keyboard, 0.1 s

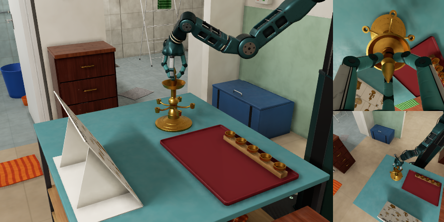R 27 447 1398, 0 100 -2, 76 -1 -65, 23, tips 0 -21 152, 17 10 152, -17 10 152. Base. Camera 677, 0 40 92, 100 1 0

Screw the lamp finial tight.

> e12 x18 thumb 0 3 -2 index -4 -2 -2 middle 3 -2 -2
